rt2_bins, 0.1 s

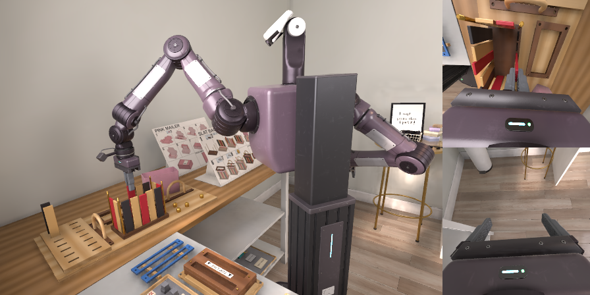R 322 -478 -6, 40 -55 -73, -81 -59 0, 110. L 252 569 148, 0 0 -100, 88 48 0, 5. Base. Camera -721 499 542, 92 -28 -27, -31 -95 -6

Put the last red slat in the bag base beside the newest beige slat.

0 128 128 128 128 128 128 0 128 128 126 128 128 128 255 128 128 128
